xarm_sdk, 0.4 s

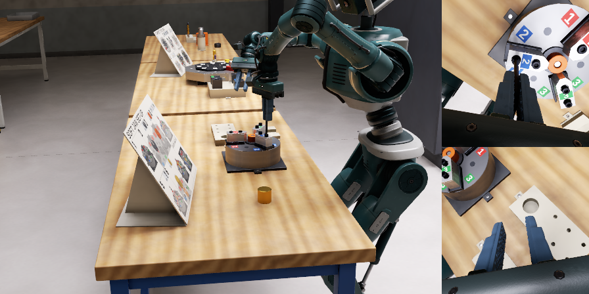R 402 -302 199, 31 55 -77, 86 -50 -1, 26. L 359 41 177, 0 0 -100, 47 -88 0, 6. Base. Camera 671 1836 692, -8 -94 -32, -100 9 -2
right.set_servo_cartesian([402.2, -301.9, 199.3, -179.3, -39.3, 59.2])
right.set_gripper_position(201)
left.set_servo_cartesian([359.1, 40.8, 177.2, -180.0, -0.1, 27.8])
left.set_gripper_position(43)
base.move(0.0, 0.0, 0.0)

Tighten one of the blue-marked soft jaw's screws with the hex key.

right.set_servo_cartesian([402.0, -302.1, 199.0, -179.3, -39.3, 59.2])
left.set_servo_cartesian([359.9, 44.4, 177.2, -179.9, 0.4, -26.0])
left.set_gripper_position(0)
base.move(-0.1, 0.1, 0.0)
